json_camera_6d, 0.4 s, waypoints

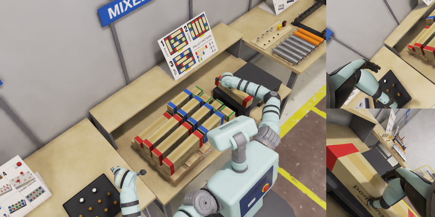R 470 -132 1898, 10 60 80, 75 -57 34, 51, tips 15 8 105, 17 72 105, 3 72 105. L -180 315 1266, 9 60 79, 67 55 -50, 81, tips 13 10 103, 18 -89 104, 3 -90 105. Base. Camera 1674, -9 -60 -80
{"right": {"position": [0.470, -0.132, 1.898], "rotation": [-0.654, -0.567, 0.502, 0.751, -0.569, 0.335], "gripper": 0.051, "thumb": [0.015, 0.008, 0.105], "index": [0.017, 0.072, 0.105], "middle": [0.003, 0.072, 0.105]}, "left": {"position": [-0.180, 0.315, 1.266], "rotation": [0.740, -0.575, 0.351, 0.667, 0.555, -0.498], "gripper": 0.081, "thumb": [0.013, 0.010, 0.103], "index": [0.018, -0.089, 0.104], "middle": [0.003, -0.090, 0.105]}, "base": [0.000, 0.000, 0.000]}

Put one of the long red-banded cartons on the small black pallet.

{"right": {"position": [0.473, -0.120, 1.913], "rotation": [-0.650, -0.571, 0.502, 0.755, -0.565, 0.334], "gripper": 0.037, "thumb": [0.017, 0.051, 0.090], "index": [0.017, 0.041, 0.098], "middle": [0.003, 0.056, 0.102]}, "left": {"position": [-0.180, 0.315, 1.266], "rotation": [0.739, -0.575, 0.350, 0.667, 0.555, -0.497], "gripper": 0.081, "thumb": [0.013, 0.010, 0.103], "index": [0.018, -0.089, 0.104], "middle": [0.003, -0.090, 0.105]}, "base": [0.000, 0.000, 0.000]}
